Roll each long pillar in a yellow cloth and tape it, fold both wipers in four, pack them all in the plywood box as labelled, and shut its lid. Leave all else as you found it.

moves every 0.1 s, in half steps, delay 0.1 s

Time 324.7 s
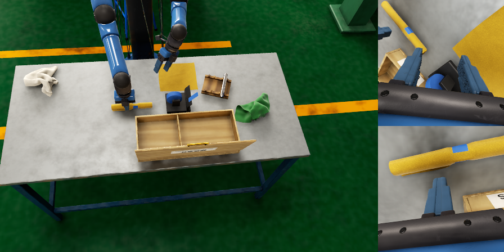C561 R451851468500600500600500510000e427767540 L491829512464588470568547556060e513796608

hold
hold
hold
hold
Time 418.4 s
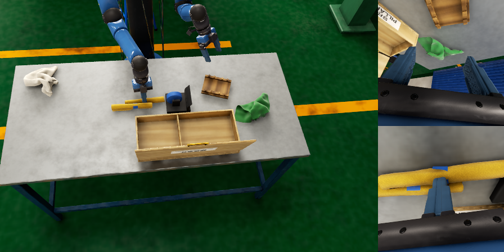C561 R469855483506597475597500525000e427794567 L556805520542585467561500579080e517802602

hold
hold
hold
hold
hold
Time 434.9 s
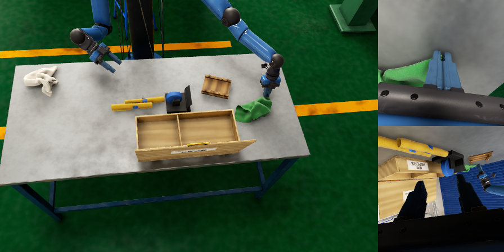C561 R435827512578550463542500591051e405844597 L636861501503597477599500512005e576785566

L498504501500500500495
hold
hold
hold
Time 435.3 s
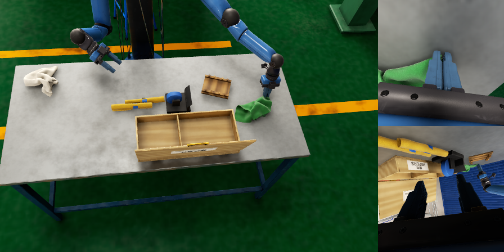C561 R435827512578550463542500591051e405844597 L636861501503597477599500512005e576787567

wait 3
L500502500
hold
L500504500
hold
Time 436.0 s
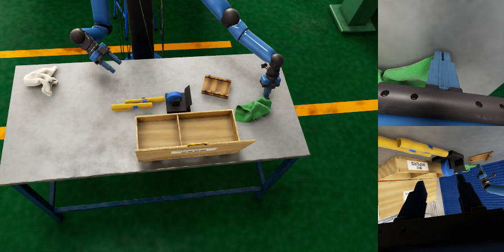C561 R435827512578550463542500591051e405844597 L636861501503597477599500512002e576786567

hold
L496484497497498499500
L494468497493494499500
L491460496488492499500
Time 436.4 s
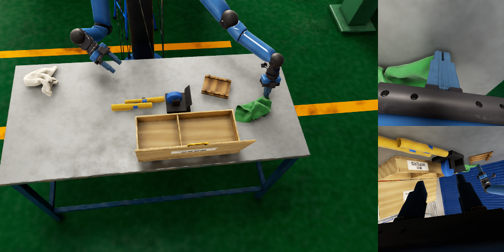C561 R436827512578550463542500591051e405844597 L635858501504597475599500514001e573794569

L491456496488494499500
L495470498493496499500
hold
hold
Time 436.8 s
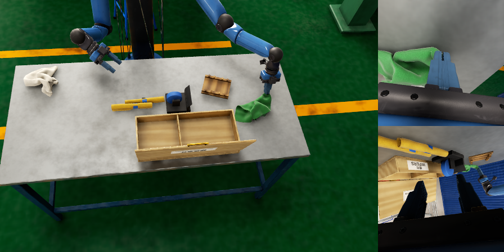C561 R435827512578550463542500591051e405844597 L634852501505595470599500517001e571800571

hold
hold
R498494501 L500494500
R498484501e500486500 L500484500e500486500
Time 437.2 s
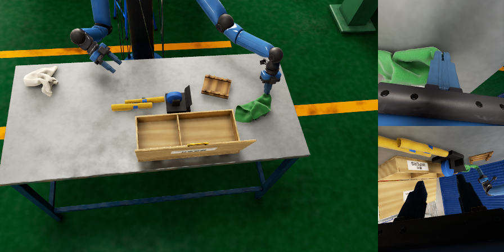C561 R436826512578550463542500591051e405844597 L634851500505595470599500517001e571799571

R500474500e501472502 L500472500e500472500
R500466500e501462502 L500464500e498464501
R501458502e499460498 L498458501e498462501
R501448502e498458492 L498448501e500460500
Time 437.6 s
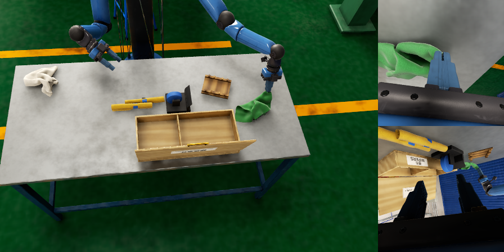C561 R436819512578550463542500591051e405836597 L634844500505595470599500517001e571792571

R500452500e499460494 L500452500e500460500
R498460501e499460498 L500458500e500460500
R498462501e500460500 L500462500e500460500
R500458500e500460500 L500460500e500460500
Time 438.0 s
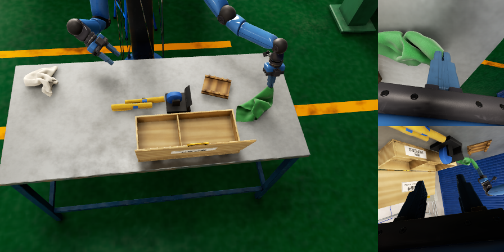C561 R435809512578550463542500591051e404827596 L634834500505595470599500517001e571783571

R500460500e500460500 L500460500e500460500
R500460500e500460500 L500460500e500460500
R500462500e501460502 L500460500e500462500
R500460500e500460500 L500458500e500462500
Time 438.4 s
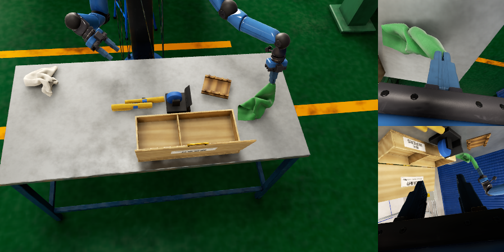C561 R436800512578550463542500591051e404819596 L634825500505595470599500517001e571774571

R500462500e500460500 L499462503e498462501
R500460500e500460500 L501462502e498460501
R499460503e500460500 L500460500e500460500
R499460503e500460500 L500458500e500460500
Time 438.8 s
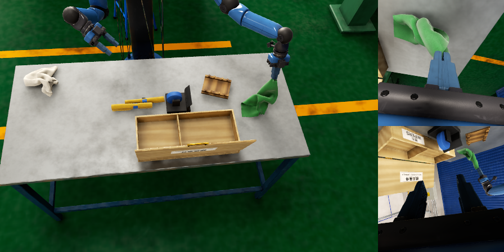C561 R436791512578550463542500591051e404810596 L634816500505595470599500517001e571766571

R500462500e501460502 L500460500e500462500
R500462500e500460500 L500460500e500462500
R500460500e499460498 L500460500e500462500
R500460500e500460500 L500460500e500462500
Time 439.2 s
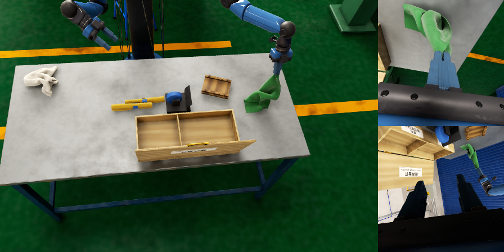C561 R436783512578550463542500591051e404801596 L634808500505595470599500517001e571757571

R500462500e501460502 L500462500e500462500
R498468501e501460506 L498468501e498462501
R498476501e502466508 L498478501e498468501
R500488500e500482504 L500488500e500482500
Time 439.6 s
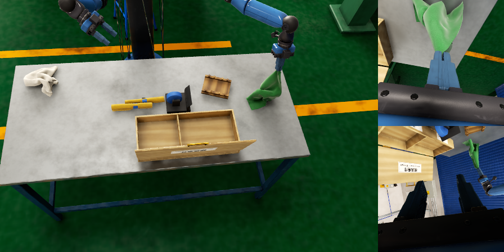C561 R435776512578550463542500591051e405793597 L634801500505595470599500517001e571749571

hold
L500498500
R500498500
hold
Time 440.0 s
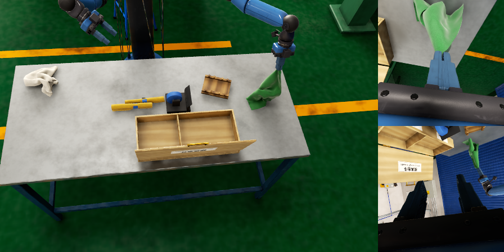C561 R436776512578550463542500591051e405792597 L634801500505595470599500517001e571748571

hold
hold
hold
hold
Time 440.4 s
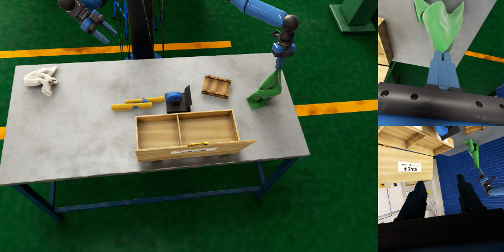C561 R435776512578550463542500591051e405792597 L634800500505595470599500517001e571748571

hold
hold
hold
hold
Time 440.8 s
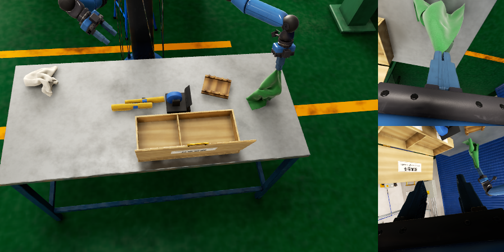C561 R436776512578550463542500591051e405792597 L634801500505595470599500517001e571748571

hold
hold
hold
hold
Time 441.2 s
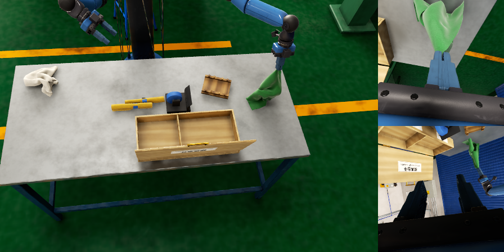C561 R436776512578550463542500591051e405792597 L634800500505595470599500517001e571748571

hold
hold
R502510504 L496480497496498497500
R505524504500498500500 L494458494491494496500
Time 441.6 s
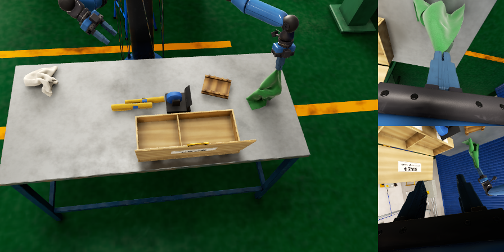C561 R436776512578550463542500591051e405793598 L634799500506595469598500518001e571749571

R506540506 L489438492484490495500
R507550508502496499500 L484422491479488495500
R507554510 L480416493478488496500
R507554510500496500500 L478416494478488496500
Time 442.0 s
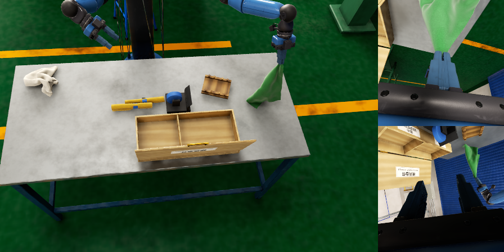C561 R437787514580550466540499592051e406793604 L630783498512589456597499526001e567756574

R507554510 L478418496478490494500
R507556510500496500500 L474420498478494494500
R507556510 L471420502478496494500
R509554509500496500500 L469420505478496494500
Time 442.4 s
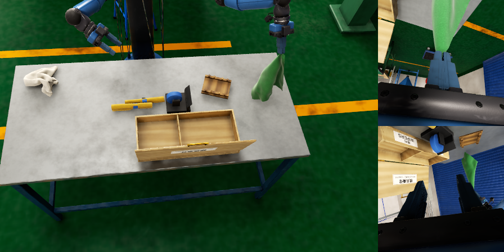C561 R439799516581550468537499593051e408793609 L625765498520580443595499532001e564761577

R509554509 L465420507478496494500
R507554510500498500500 L465424510478498494500
R504542507500498500500 L469440510484498495500
R503530505500498500500 L478458510489498497500
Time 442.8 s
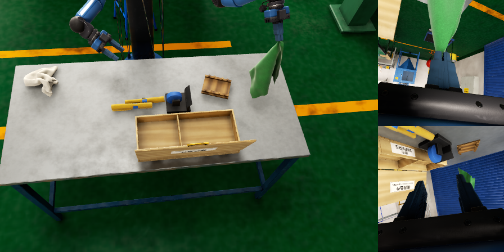C561 R441810517581550470535500594051e408792613 L617749500525569432594500534001e561765578

R502516504 L488478504494500497500
L498494501497500499500
hold
hold
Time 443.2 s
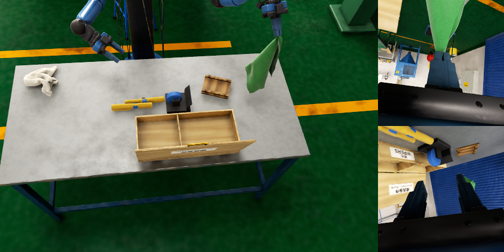C561 R441813518582550470534499594051e408792613 L616746500526567430594500534001e561765579

hold
L498498501
hold
L498498501
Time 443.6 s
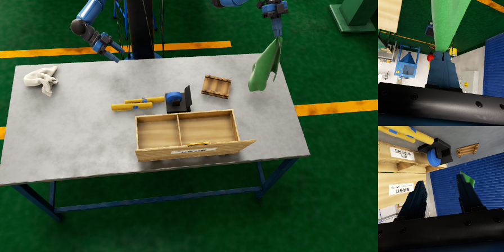C561 R441812518582550470535499594051e408792613 L616746500526567430594500534001e561765579

hold
R500498500
hold
hold
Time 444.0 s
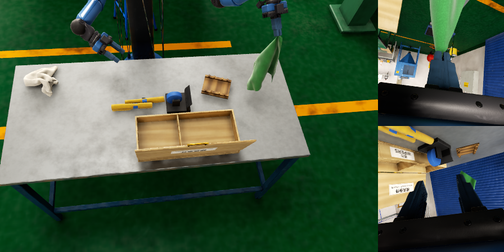C561 R441812518582550470535499594051e408792613 L616746501526567430594500534001e561765579

hold
hold
hold
hold
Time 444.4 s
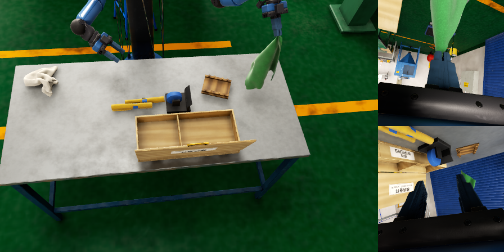C561 R441812518582550470535499594051e408792613 L616746501526567430594500534001e561765579

hold
hold
hold
hold
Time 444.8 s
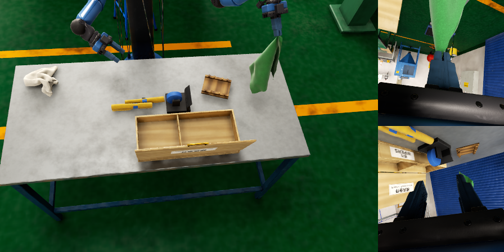C561 R441812518582550470535499594051e408792613 L616746501526567430594500534001e561765579

hold
hold
hold
hold
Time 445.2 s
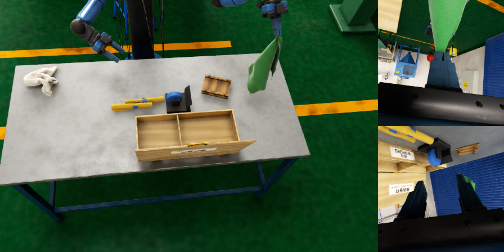C561 R441812518582550470535499594051e408792613 L616746501526567430594500534001e561765579

hold
hold
hold
hold
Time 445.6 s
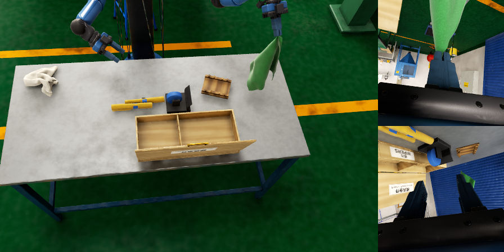C561 R441812518582550470535499594051e408792613 L616746501526567430594500534001e561765579

hold
hold
hold
hold
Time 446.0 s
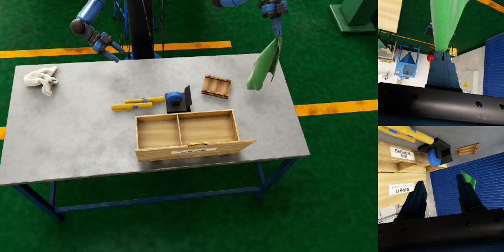C561 R441812518582550470535499594051e408792613 L616746501526567430594500534001e561765579

hold
hold
hold
hold
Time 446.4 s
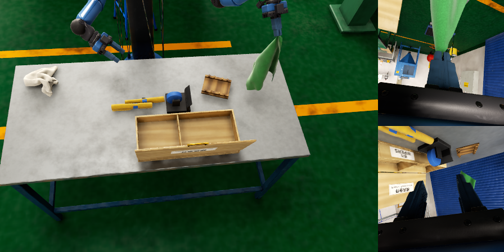C561 R441812518582550470535499594051e408792613 L616746501526567430594500534001e561765579

hold
hold
hold
hold
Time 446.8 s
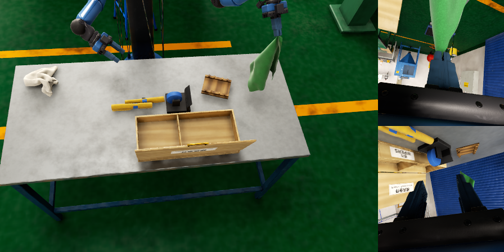C561 R441812518582550470535499594051e408792613 L616746501526567430594500534001e561765579

hold
hold
hold
hold
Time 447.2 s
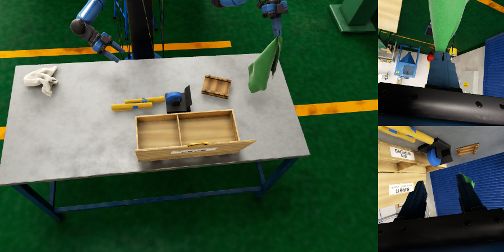C561 R441812518582550470535499594051e408792613 L616746501526567430594500534001e561765579

hold
hold
hold
hold
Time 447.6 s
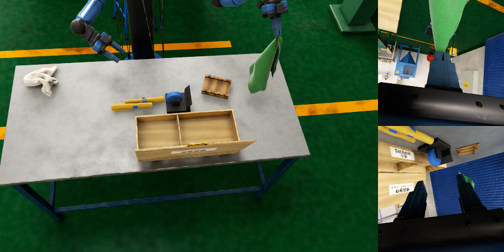C561 R441812518582550470535499594051e408792613 L616746501526567430594500534001e561765579

hold
hold
hold
L483498507497504499500
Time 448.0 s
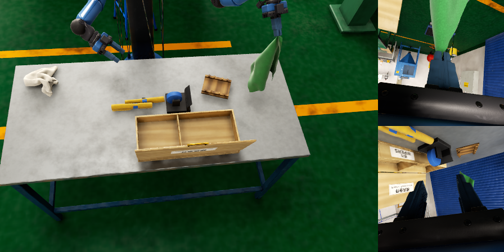C561 R441812518582550470535499594051e408792613 L616746501526567430594500534001e561765579

L465498512496508500500
L447498520493514499500
L434496525490518499500
L428498527490518499500
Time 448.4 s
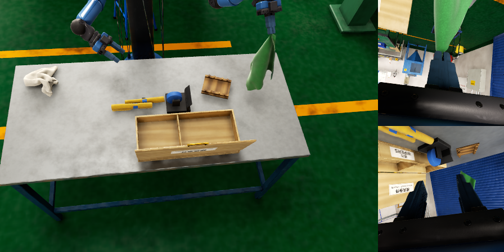C561 R441812518582550470535499594051e408792613 L605746504519563425597500525001e556771583

L427498526491520500500
L428500523491520500500
L429500520491520500500
L428500518490520499500
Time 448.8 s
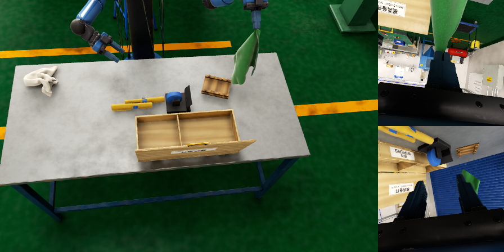C561 R441812518582550470535499594051e408792613 L589746509509557419599501511001e550777589

L429500516490520499500
L430500513491520500500
L429500511493522499500
L430500509493524499500
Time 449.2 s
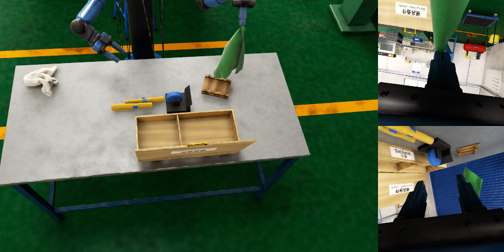C561 R441812518582550470535499594051e408792613 L574746513497552414600500496001e544782593

L430500506494526501500
L431502508494528501500
L431504508495530503500
L431506508495532503500
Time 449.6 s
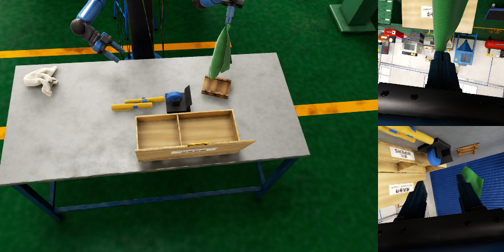C561 R441812518582550470535499594051e408792613 L558746514479548415597500476001e539784596

L433506507495532503500
L433508507495532503500
L434508508495530503500
L432508509495530503500
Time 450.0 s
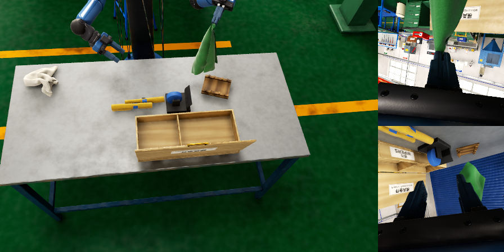C561 R441812518582550470535499594051e408792613 L544748515458544420589500454001e536786598

L431510510496530502500
L432512509498526501500
L434514508501520497500
L433518507504514495500
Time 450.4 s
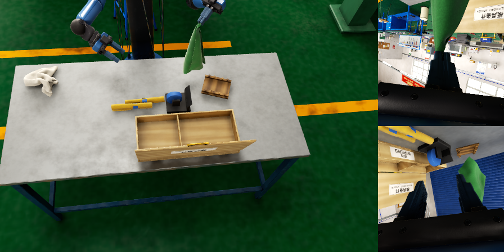C561 R441812518581550470535499594051e408792613 L529751517444543429578500438001e531788599

L432520505506510494500
L432522505506510494500
L434524504506510494500
L434528504506510494500
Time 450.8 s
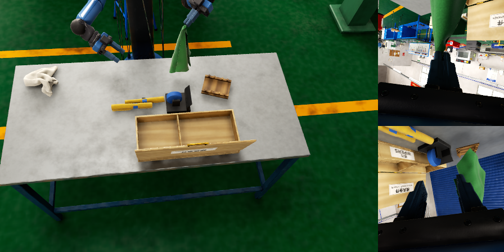C561 R441812518582550470535499594051e408792613 L514756518441548436573499432001e525789601

L434526504506508494500
L446522502506506494500
L462516502505506497500
L480508502
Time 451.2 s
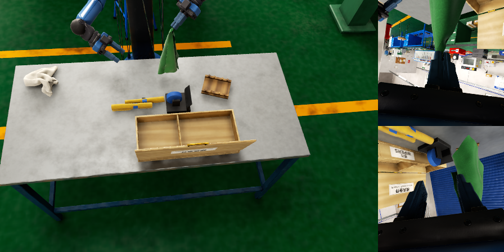C561 R441812518582550470535499594051e408792613 L502761518440553441570500428001e520790603

hold
hold
hold
hold
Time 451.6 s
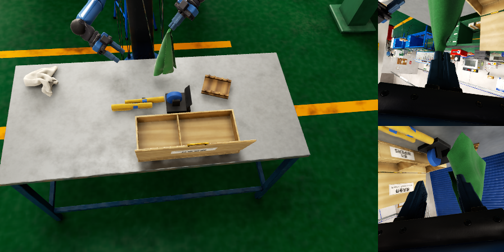C561 R441812518582550470535499594051e408792613 L501761519439553441570500428001e520790603

hold
L500500500
hold
hold
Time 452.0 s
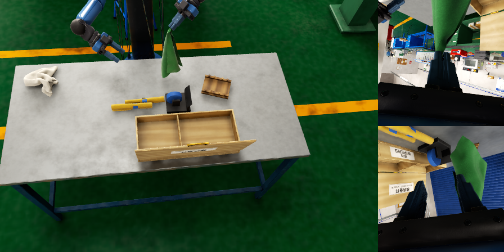C561 R441812518582550470535499594051e408792613 L501761518439553441570500428001e520790603

hold
hold
hold
hold
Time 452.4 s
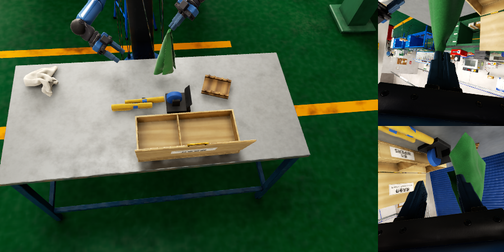C561 R441812518582550470535499594051e408792613 L501761518439553441570500428001e520790603

hold
hold
hold
hold
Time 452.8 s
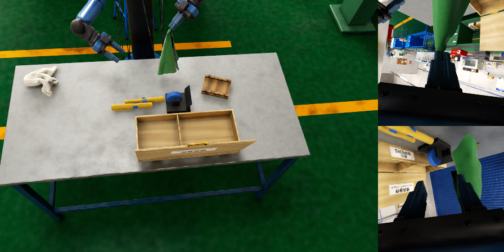C561 R441812518582550470535499594051e408792613 L501761518439553441570500428001e520790603

hold
hold
hold
hold
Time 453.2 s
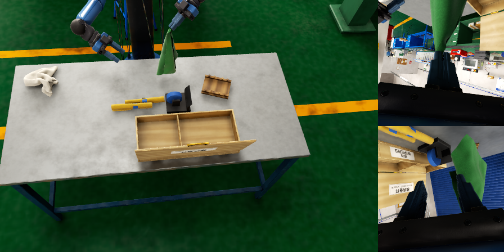C561 R441812518582550470535499594051e408792613 L501761518439553441570500428001e520790603

hold
hold
hold
hold
